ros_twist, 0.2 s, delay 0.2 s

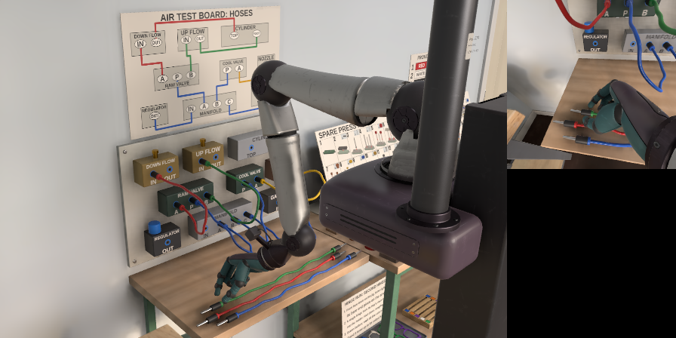R 437 155 892, 8 61 -79, 99 -16 -3, 10, tips 15 29 124, 15 65 126, 7 44 74, -10 40 66, -22 39 60. Base. Camera -405 790 1604, 71 -61 -35, -66 -75 0

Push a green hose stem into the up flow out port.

twist: {linear: {x: 0.000, y: 0.000, z: -0.002}, angular: {x: -0.01, y: -0.01, z: 0.01}}
gripper: {position: 0.010}
thumb: {thumb_x: 0.000, thumb_y: 0.000, thumb_z: 0.000}
index: {index_x: 0.000, index_y: 0.000, index_z: 0.000}
middle: {middle_x: 0.000, middle_y: 0.000, middle_z: 0.000}
ring: {ring_x: 0.000, ring_y: 0.000, ring_z: 0.000}
little: {little_x: 0.000, little_y: 0.000, little_z: 0.000}
cmd_vel: {linear: {x: 0.000, y: 0.000}, angular: {z: 0.00}}
